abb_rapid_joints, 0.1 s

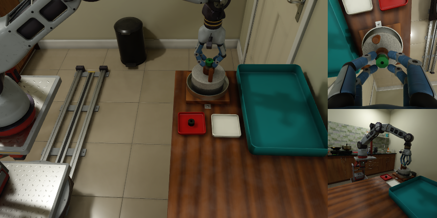R joints -21 54 61 0 65 -151, 939 260 972, 0 0 -100, -99 14 0, 24, tips 18 -20 147, 18 20 147, -18 20 147, -18 -20 146. Torso joints 450. Camera 855 -561 1624, -8 66 -75, 100 7 -5
MoveAbsJ [-21.0,54.0,61.1,0.0,64.8,-150.9], vmax, fine, tool0;
g_MoveTo 23.9;
Set_thumb [18.3,-19.8,146.6];
Set_index [18.4,20.1,146.5];
Set_middle [-18.4,19.9,146.7];
Set_ring [-18.4,-19.8,146.5];
Set_torso [450.0];

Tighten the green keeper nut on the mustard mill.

g_MoveTo 14.4;
Set_thumb [18.3,-14.6,146.6];
Set_index [18.4,15.1,146.5];
Set_middle [-18.4,15.5,146.7];
Set_ring [-18.4,-14.8,146.5];
